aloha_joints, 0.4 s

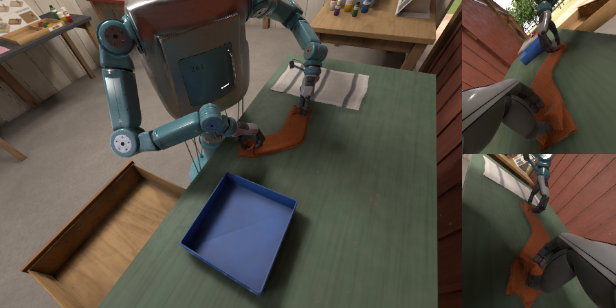R joints 38 25 -62 116 42 -62 -3, 357 28 827, 3 11 -99, 30 95 11, 32, tips 15 22 125, 21 70 126, 4 68 126. L joints -39 55 20 129 74 -44 -33, 310 317 826, 7 -8 -99, -72 68 -11, 33, tips 15 -22 124, 22 -69 126, 4 -70 126. Torso joints 298. Base. Camera 818 -243 1437, -59 24 -77, 48 87 -10
[-0.675, 0.964, 0.348, 2.246, 1.295, -0.760, -0.572, 0.34, 0.015, -0.022, 0.124, 0.022, -0.069, 0.126, 0.004, -0.070, 0.126, 0.661, 0.444, -1.086, 2.028, 0.731, -1.079, -0.048, 0.33, 0.015, 0.022, 0.125, 0.021, 0.070, 0.126, 0.004, 0.068, 0.126, 0.298, 0.000, 0.000, 0.000]

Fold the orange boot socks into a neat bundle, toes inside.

[-0.703, 0.980, 0.376, 2.203, 1.461, -0.759, -0.768, 0.43, 0.015, -0.019, 0.124, 0.021, -0.075, 0.125, 0.004, -0.075, 0.125, 0.632, 0.481, -1.073, 2.052, 0.729, -1.035, -0.056, 0.42, 0.015, 0.019, 0.125, 0.021, 0.074, 0.125, 0.004, 0.074, 0.125, 0.298, 0.000, 0.000, 0.000]
